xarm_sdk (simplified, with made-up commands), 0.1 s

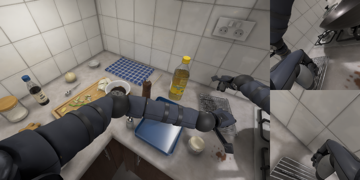R 796 -277 69, 20 -2 -98, 98 -5 20, 0, tips 21 44 80, 18 47 124, 6 44 74, -10 40 66, -22 39 60. L 532 -259 66, 29 -24 -93, -56 74 -37, 0, tips 21 -45 80, 17 -48 125, 6 -43 74, -10 -40 67, -23 -39 60. Base. Head 18 45. Camera 128 26 601, 67 22 -71, 32 -95 0
right.set_servo_cartesian([796.0, -276.9, 69.4, 168.6, 0.3, 87.0])
right.set_gripper_position(0)
right.move_thumb(20.7, 44.1, 80.2)
right.move_index(17.7, 47.5, 124.5)
right.move_middle(6.2, 43.8, 74.3)
right.move_ring(-9.8, 40.2, 66.1)
right.move_little(-21.8, 39.1, 60.0)
left.set_servo_cartesian([532.0, -259.3, 65.5, -158.4, 4.5, -140.9])
left.set_gripper_position(0)
left.move_thumb(21.3, -44.5, 80.5)
left.move_index(17.1, -48.1, 124.6)
left.move_middle(5.7, -43.3, 74.2)
left.move_ring(-9.8, -40.0, 66.6)
left.move_little(-22.7, -38.9, 59.6)
base.move(0.0, 0.0, 0.0)
head.move(18.4, 45.0)

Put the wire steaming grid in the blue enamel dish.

right.set_servo_cartesian([797.9, -269.7, 66.6, 168.1, 0.2, 90.4])
right.move_thumb(20.6, 44.2, 80.2)
right.move_index(16.8, 47.5, 124.3)
right.move_middle(6.0, 43.6, 74.8)
right.move_ring(-9.5, 40.1, 66.3)
right.move_little(-22.0, 38.7, 60.1)
left.set_servo_cartesian([520.6, -267.3, 66.5, -158.8, 4.6, -142.1])
left.move_thumb(21.4, -44.4, 81.3)
left.move_index(16.8, -48.1, 124.8)
left.move_middle(5.7, -43.3, 74.1)
left.move_ring(-9.8, -40.0, 66.4)
left.move_little(-22.4, -38.3, 60.3)
